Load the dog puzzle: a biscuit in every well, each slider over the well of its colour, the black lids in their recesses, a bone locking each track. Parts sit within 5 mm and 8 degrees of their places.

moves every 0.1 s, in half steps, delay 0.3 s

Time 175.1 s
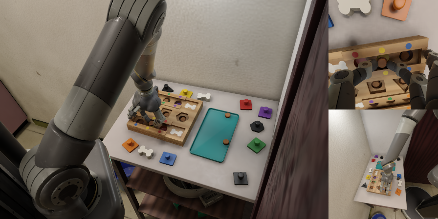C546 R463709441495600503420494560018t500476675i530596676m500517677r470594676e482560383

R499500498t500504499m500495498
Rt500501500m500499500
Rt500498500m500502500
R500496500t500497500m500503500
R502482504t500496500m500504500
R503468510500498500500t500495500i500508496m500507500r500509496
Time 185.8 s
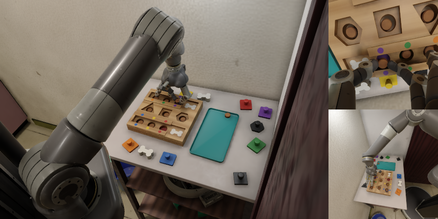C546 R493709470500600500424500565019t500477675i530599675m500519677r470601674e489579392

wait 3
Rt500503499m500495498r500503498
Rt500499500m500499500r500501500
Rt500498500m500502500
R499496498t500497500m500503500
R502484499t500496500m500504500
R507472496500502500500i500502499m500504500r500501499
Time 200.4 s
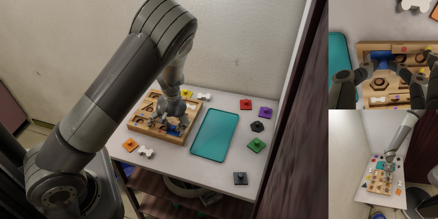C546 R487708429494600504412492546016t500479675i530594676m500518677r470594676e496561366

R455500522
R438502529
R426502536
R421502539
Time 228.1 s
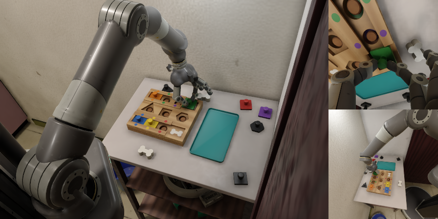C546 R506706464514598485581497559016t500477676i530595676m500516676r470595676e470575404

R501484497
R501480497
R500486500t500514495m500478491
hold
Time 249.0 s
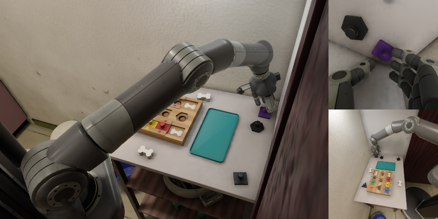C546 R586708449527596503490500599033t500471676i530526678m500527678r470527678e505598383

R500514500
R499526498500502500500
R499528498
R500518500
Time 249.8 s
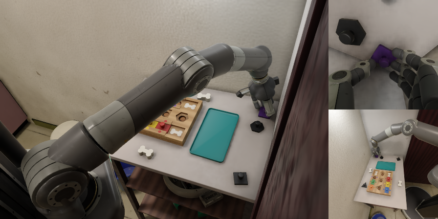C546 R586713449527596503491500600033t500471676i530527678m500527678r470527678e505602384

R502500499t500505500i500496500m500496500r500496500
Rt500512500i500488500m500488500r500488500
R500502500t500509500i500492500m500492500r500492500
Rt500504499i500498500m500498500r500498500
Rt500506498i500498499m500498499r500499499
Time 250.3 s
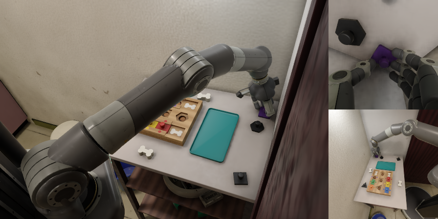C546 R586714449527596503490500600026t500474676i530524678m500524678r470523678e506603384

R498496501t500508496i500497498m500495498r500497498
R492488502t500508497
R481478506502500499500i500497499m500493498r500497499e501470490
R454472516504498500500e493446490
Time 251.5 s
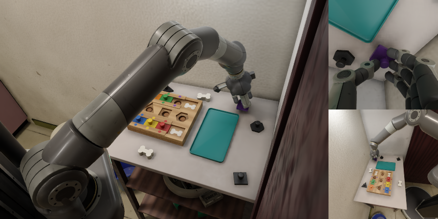C546 R563709457527596510488492599017t500481675i530516676m500522678r470515676e499584384

R500504500502500499500
R500510500
R499512498
R502514499
R502516499
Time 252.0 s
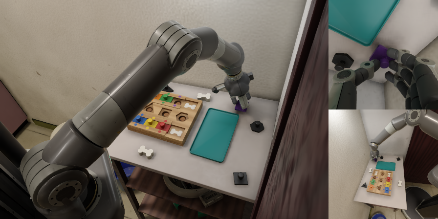C546 R563710457527596511488492599017t500481675i530516676m500522678r470515676e499585385

R500514500t500504499m500491497
R500508500501500497500
hold
R499500498500500500500
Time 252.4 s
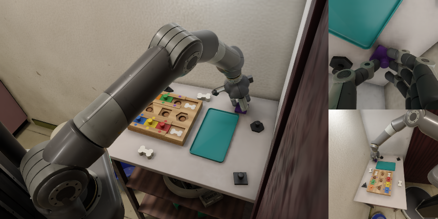C546 R563713457527596511488492599017t500481675i530516676m500522678r470515676e500587385

hold
Rt500504499m500494498
R500502500t500501499m500498499
Rt500499500i500501500m500501500r500501500
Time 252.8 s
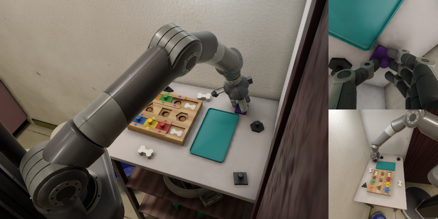C546 R563714457528595511488492599017t500481675i530516676m500522678r470515676e499587386

R500500500t500497500i500503500m500502500r500502500
R500496500t500496500i500504500m500503500r500504500
R500486500499502503500t500495500i500505500m500504500r500505500
R501474502498506505500t500493501i500508501m500505500r500508501
R503470501499514510500t500494501m500503500r500507502
R503472501498522517500t500495501i500506502r500506502
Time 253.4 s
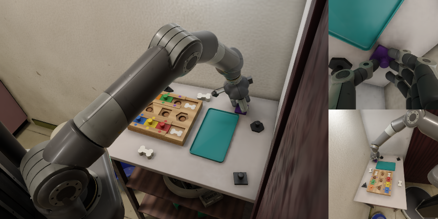C546 R563712457526596511490492599025t500477675i530520676m500525678r470519676e499586385

R503478501498526522500i500503501
R504486500499526523500r500502500
R503494501501524522500i500501500
R503498501500522521500t500499500r500501500
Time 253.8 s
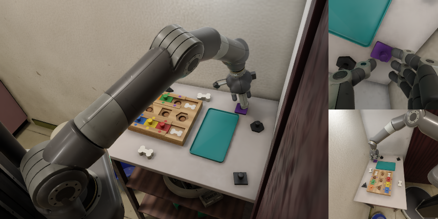C546 R563706457515599506507493599033t500472676i530526678m500528678r470526678e501588384

R502506499501516515500
R500512500500510509500
R500508500500506504500
hold
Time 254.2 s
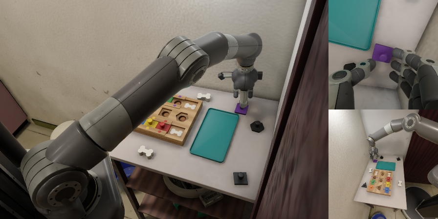C546 R563707457502600505523494597033t500471676i530527678m500528678r470527678e504597385

R502500499
hold
hold
hold
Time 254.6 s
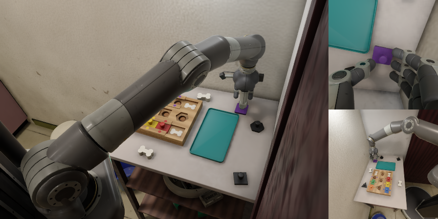C546 R563708457501600505524495597034t500471676i530527678m500528678r470527678e504599385

R499516498500498500500
R497530499
R497532499
R500520500
R500510500
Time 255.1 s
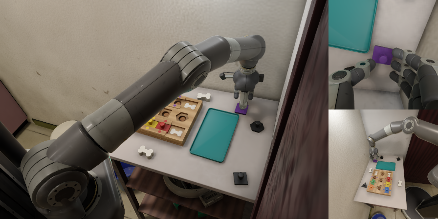C546 R563710457501600505524495597034t500471676i530527678m500528678r470527678e504601385

hold
hold
hold
Rt500505500i500496500m500495500r500496500
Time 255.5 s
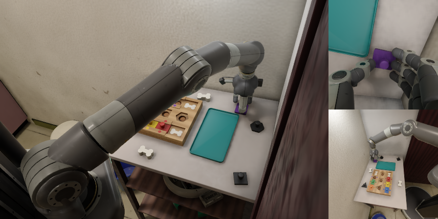C546 R563714457501600505524495597034t500471676i530527678m500528678r470527678e504603386

Rt500512500i500488500m500487500r500488500
R500502500t500503499i500498499m500498499r500498499
Rt500503500i500498500m500497500r500498500
R500498500t500501500i500499500m500499500r500499500
R500494500t500505499i500496500m500495500r500496500
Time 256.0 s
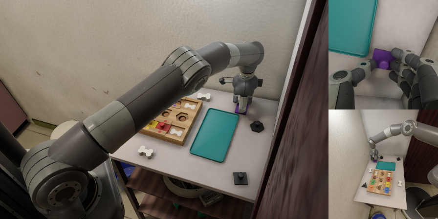C546 R563714457501600505524495597020t500477676i530520678m500520679r470520678e504603386

R499484498500498500500t500508498i500495499m500494499r500495499
R495472498500496500500t500501500i500495500m500499499r500495500
R482458501502488499500t500502499i500499500m500497499r500499500
R470448503502476499500t500504498i500499499m500495498r500499499
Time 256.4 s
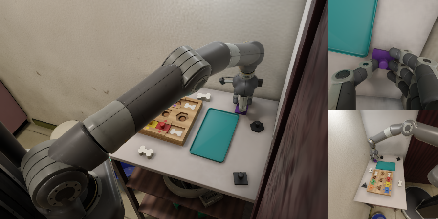C546 R563713457501600505523495597019t500478676i530519678m500520679r470519678e504602385

R461454503500468500500t500508497i500499499m500493498r500499499
R457472505501466502500
R455486504501464502500i500499500m500492498r500499500
R455490504501464502500
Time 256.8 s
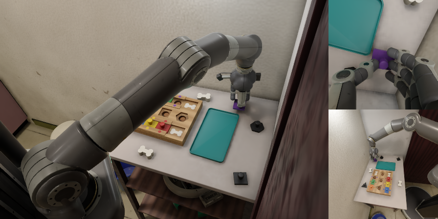C546 R557703458501600506507494600018t500480675i530516677m500521678r470516677e503590383

R455494504501464502500i500499500r500499500
R455498504501464502500m500491497
R455500504501464502500
R455498504503464501500
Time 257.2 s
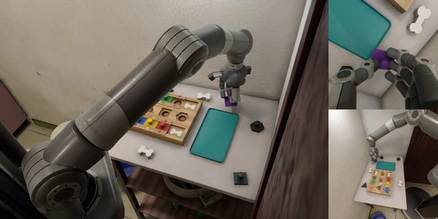C546 R547700459498600507479493597017t500481675i530515677m500521679r470515677e502584381

R456498503501464502500
R455498504501464502500
R455498506501464502500
R455498504501464502500
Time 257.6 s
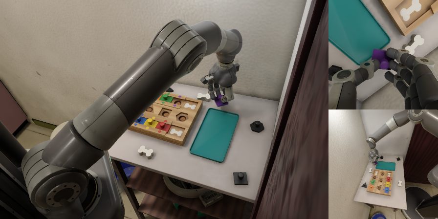C546 R536700460495600507452491587017t500481675i530515677m500521679r470515677e501581379

R455498504501466502500
R455498504501466502500e502496495
R455498504501464502500
R455500504501464502500
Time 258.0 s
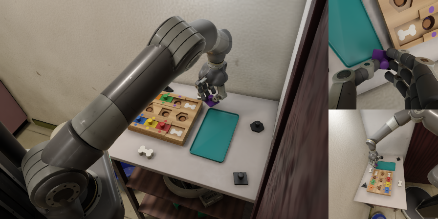C546 R527700461493600507432490573017t500481675i530515677m500521679r470515677e500578379

R455500506501464502500
R455502506501464502500
R457506505501466502500
R461510503501470502500
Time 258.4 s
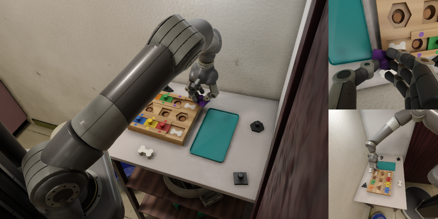C546 R517700462490599505415489551017t500481675i530515677m500521679r470515677e500578379

R471512502499480503500
R485512501498488501500
R494508501500494500500
hold
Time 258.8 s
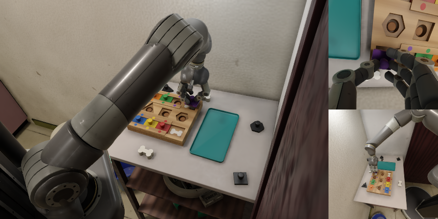C546 R507702463488599503405488528017t500481675i530515677m500521679r470515677e499579380

R502498499
Rt500505499m500490497
hold
hold
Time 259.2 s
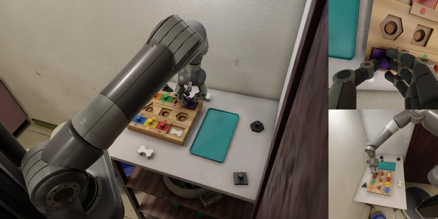C546 R507703463488599502404488525017t500481675i530515677m500521679r470515677e499579381

R500504500502502499500
R500508500
R502514499
R502518499
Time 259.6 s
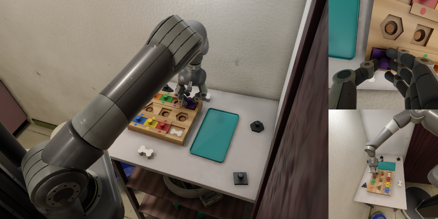C546 R507703463488599503404488526017t500480675i530515677m500521679r470515677e499579381

R500518500
R498512501
R496504502
R492502502
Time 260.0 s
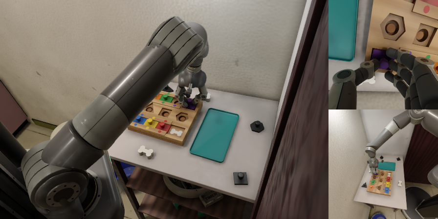C546 R507707463488599503404488526017t500480675i530515677m500521679r470515677e500581381

R485504506
R481502508
R485502506
hold
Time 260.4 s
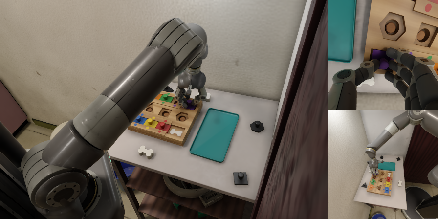C546 R505707464488599503404488526017t500481675i530515677m500520679r470515677e499581382

hold
hold
R490502503
R478502510
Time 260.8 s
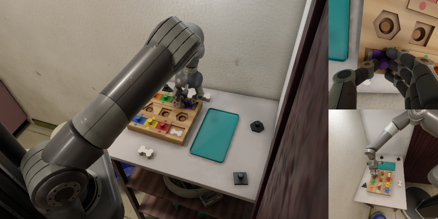C546 R504707465488599503404488526017t500481675i530515677m500521679r470515677e499581383

R461502517
R452502521501500502500
R459502518
R473502510
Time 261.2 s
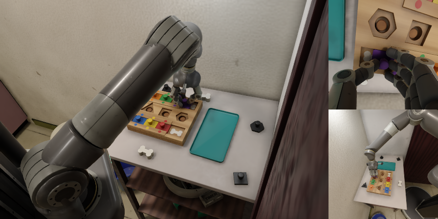C546 R498707468488599503404488526017t500481675i530515677m500521679r470515677e497581385

hold
hold
hold
Rt500503499m500495498
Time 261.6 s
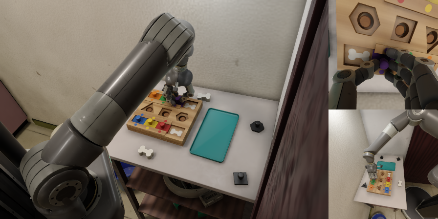C546 R493707470488599504404487526017t500481675i530515677m500521679r470515677e495581387

Rt500499500m500499500
Rt500498500i500502500m500501500r500502500
R498498501t500497500i500503500m500503500r500503500
R500486500t500496500i500505500m500504500r500505500
R497472504500502500500t500492500i500509500m500507499r500509500
R491460521501506497500i500509501m500505499r500509501
R480454543503510494500m500503499
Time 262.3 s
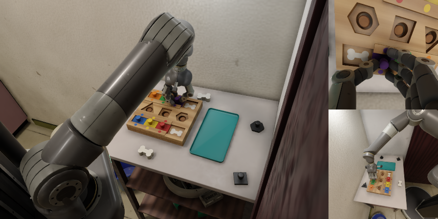C546 R493706470488599504404487526022t500478676i530517677m500524679r470517677e495580387

R469464565506514490500i500504501r500504501
R463482579507518487500m500499500
R463500586506520485500
R462514585506518485500i500501500r500501500
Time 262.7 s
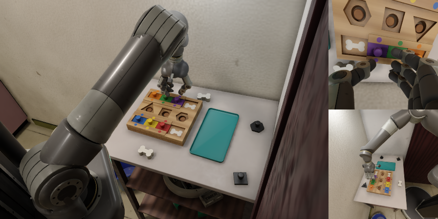C546 R488697481494599508406491534034t500471676i530526678m500528678r470526678e489576390

R468530570505516488500
R476546552504514491500
R488544529503508494500
R497532511
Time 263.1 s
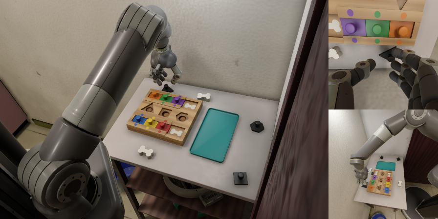C546 R481700497503599511411498545033t500471676i530527678m500527678r470527678e476582404

R501516502
hold
hold
hold
